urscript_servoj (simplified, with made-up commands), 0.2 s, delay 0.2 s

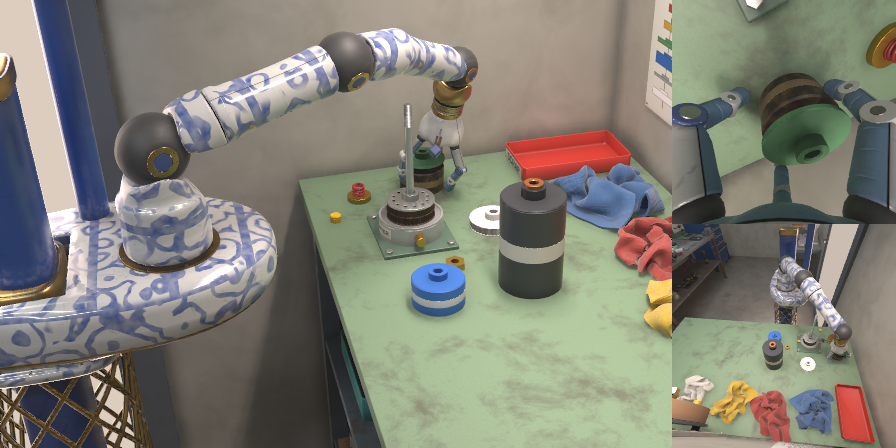R joints -15 75 33 47 -17 65 -93, 584 347 40, -16 24 -96, -56 78 28, 91, tips 0 -50 147, 51 24 147, -49 22 147. Torso joints 587. Base. Camera 115 -1351 926, 14 86 -49, 98 -19 -7
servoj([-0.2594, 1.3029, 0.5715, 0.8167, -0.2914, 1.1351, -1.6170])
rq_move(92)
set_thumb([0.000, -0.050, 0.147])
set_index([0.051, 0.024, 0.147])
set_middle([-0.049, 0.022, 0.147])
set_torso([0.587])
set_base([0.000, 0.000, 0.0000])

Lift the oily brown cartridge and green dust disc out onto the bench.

servoj([-0.2569, 1.3024, 0.5721, 0.8224, -0.2909, 1.1294, -1.6174])
rq_move(40)
set_thumb([0.000, -0.066, 0.147])
set_index([0.059, 0.034, 0.146])
set_middle([-0.059, 0.034, 0.146])
set_base([0.000, 0.000, 0.0001])
